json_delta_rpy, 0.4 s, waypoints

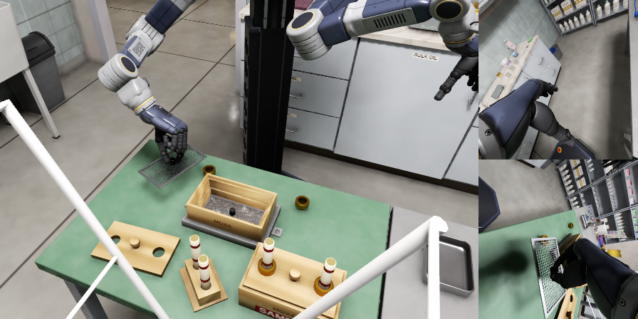R 387 -347 82, 38 -7 -92, 17 99 0, 3, tips 15 33 125, 16 58 126, 7 44 68, -10 42 60, -22 41 54. L 447 315 256, 4 -2 -100, 20 -98 3, 96, tips 15 12 123, 21 -106 124, 4 -106 125, -13 -107 122, -28 -104 102. Base. Camera 1086 -282 682, -74 11 -66, 14 99 1

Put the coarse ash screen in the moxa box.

{"right": {"position": {"x": 58.8, "y": 53.3, "z": 35.5}, "rotation": {"roll": 0.3, "pitch": -1.8, "yaw": -28.2}, "grip": 0.00, "thumb": {"thumb_x": 0.9, "thumb_y": 5.4, "thumb_z": -2.0}, "index": {"index_x": 0.7, "index_y": -5.4, "index_z": -1.8}, "middle": {"middle_x": -0.1, "middle_y": -0.2, "middle_z": 0.7}, "ring": {"ring_x": 0.0, "ring_y": 0.1, "ring_z": -0.1}, "little": {"little_x": 0.2, "little_y": 0.0, "little_z": -0.1}}, "left": {"position": {"x": 0.1, "y": -0.3, "z": 0.0}}, "base": {"forward": -0.1, "left": 0.1, "turn_left": 0.0}}
